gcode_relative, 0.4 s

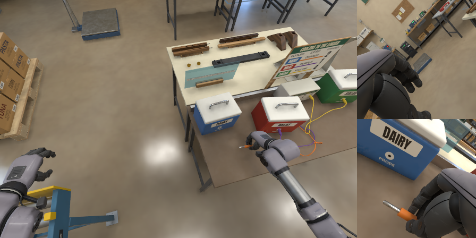R 416 -450 872, -2 6 -100, 99 -13 -2, 7, tips 15 34 125, 21 58 126, 5 55 125, -12 43 56, -28 40 51. L 490 394 1075, 38 8 -92, -92 17 -36, 40, tips 15 -19 124, 23 -75 126, 5 -74 125, -13 -75 122, -34 -75 110. Base. Head -15 60. Camera 224 -17 1659, 48 -13 -87, -26 -97 0

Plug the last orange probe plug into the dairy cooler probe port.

T1 G91 G1 X9.0 Y20.8 Z1.3 A0.3 B-0.2 C-16.0 S0.0
T2 G91 G1 X0.0 Y0.0 Z0.0 A0.0 B0.0 C0.0 S40.3
